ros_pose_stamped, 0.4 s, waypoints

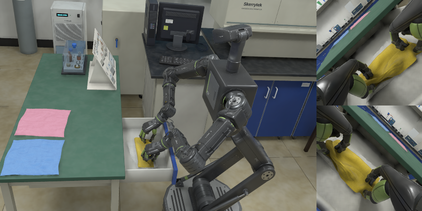R 390 -98 700, 5 1 -100, 98 17 6, 21, tips 15 29 125, 24 65 125, 6 64 125, -10 41 66, -21 39 60. L 394 66 705, 8 -2 -100, -98 16 -8, 20, tips 15 -29 124, 24 -64 125, 7 -64 125, -10 -40 66, -22 -39 60. Base. Camera 626 1368 1918, -16 -82 -55, -99 13 9
right_pose: {position: {x: 0.3895, y: -0.0978, z: 0.6996}, orientation: {x: 0.643, y: 0.766, z: 0.022, w: 0.017}}
right_gripper: {position: 0.0206}
right_thumb: {thumb_x: 0.0153, thumb_y: 0.0288, thumb_z: 0.1246}
right_index: {index_x: 0.0239, index_y: 0.0646, index_z: 0.1251}
right_middle: {middle_x: 0.0064, middle_y: 0.0641, middle_z: 0.1253}
right_ring: {ring_x: -0.0097, ring_y: 0.0407, ring_z: 0.0656}
right_little: {little_x: -0.0215, little_y: 0.0392, little_z: 0.0597}
left_pose: {position: {x: 0.3937, y: 0.0661, z: 0.7049}, orientation: {x: -0.646, y: 0.763, z: -0.031, w: 0.024}}
left_gripper: {position: 0.0199}
left_thumb: {thumb_x: 0.0152, thumb_y: -0.0294, thumb_z: 0.1241}
left_index: {index_x: 0.0236, index_y: -0.0643, index_z: 0.1251}
left_middle: {middle_x: 0.0065, middle_y: -0.0643, middle_z: 0.1251}
left_ring: {ring_x: -0.0098, ring_y: -0.0402, ring_z: 0.0659}
left_little: {little_x: -0.0216, little_y: -0.0392, little_z: 0.0595}
base: {forward: 0.0000, left: 0.0000, turn_left: 0.000}

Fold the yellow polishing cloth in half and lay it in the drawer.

right_pose: {position: {x: 0.3895, y: -0.0979, z: 0.6996}, orientation: {x: 0.643, y: 0.766, z: 0.022, w: 0.017}}
right_gripper: {position: 0.0207}
right_thumb: {thumb_x: 0.0153, thumb_y: 0.0289, thumb_z: 0.1246}
right_middle: {middle_x: 0.0065, middle_y: 0.0641, middle_z: 0.1253}
right_little: {little_x: -0.0217, little_y: 0.0394, little_z: 0.0593}
left_pose: {position: {x: 0.3962, y: 0.0715, z: 0.7044}, orientation: {x: -0.654, y: 0.756, z: -0.023, w: 0.016}}
left_gripper: {position: 0.0260}
left_thumb: {thumb_x: 0.0152, thumb_y: -0.0264, thumb_z: 0.1241}
left_index: {index_x: 0.0236, index_y: -0.0672, index_z: 0.1251}
left_middle: {middle_x: 0.0065, middle_y: -0.0673, middle_z: 0.1251}
left_ring: {ring_x: -0.0098, ring_y: -0.0402, ring_z: 0.0655}
base: {forward: -0.0001, left: 0.0000, turn_left: 0.000}
